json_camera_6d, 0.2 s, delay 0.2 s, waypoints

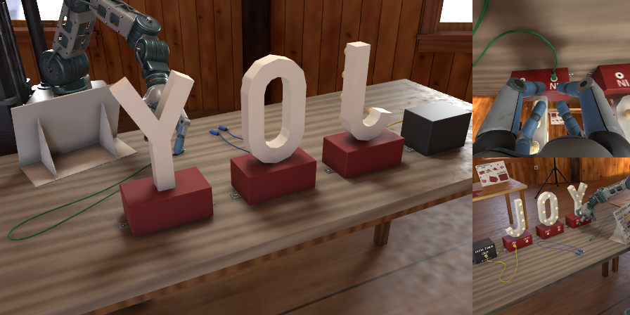R -168 -28 1094, 21 95 -21, 82 -29 -50, 36, tips 0 -27 158, 27 0 157, 0 27 158, -28 0 157. Base. Camera 599, -3 -88 -47
{"arm": {"position": [-0.168, -0.028, 1.094], "rotation": [0.535, 0.068, 0.842, 0.817, -0.293, -0.496], "gripper": 0.036, "thumb": [0.000, -0.027, 0.158], "index": [0.027, 0.000, 0.157], "middle": [0.000, 0.027, 0.158], "ring": [-0.028, 0.000, 0.157]}, "base": [0.000, 0.000, 0.000]}

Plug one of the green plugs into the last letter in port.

{"arm": {"position": [-0.159, 0.021, 1.103], "rotation": [0.484, 0.077, 0.871, 0.831, -0.351, -0.431], "gripper": 0.017, "thumb": [0.000, -0.018, 0.154], "index": [0.015, 0.000, 0.153], "middle": [0.000, 0.015, 0.153], "ring": [-0.016, 0.000, 0.153]}, "base": [0.000, 0.000, -0.001]}
